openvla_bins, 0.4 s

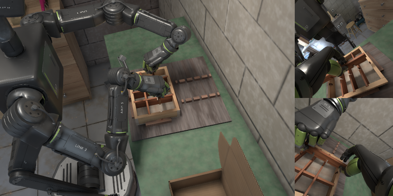R 45 -21 1116, 24 50 83, 95 -30 -9, 19, tips 15 29 124, 24 63 125, 6 63 125, -10 41 65, -21 39 59. L 21 -125 1214, -3 61 79, 99 -12 12, 2, tips 14 -37 124, 22 -53 126, 5 -54 125, -10 -42 56, -22 -42 51. Base. Camera 1021, -10 -62 -78

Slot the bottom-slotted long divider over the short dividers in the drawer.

129 133 134 128 128 128 22 128 131 129 128 123 128 128 122 128 128 128 128 128 128 128 128 128 128 130 127 127 0 128 128 128 128 128 128 128 128 128 128 128 128 128 128 128 128 128 128
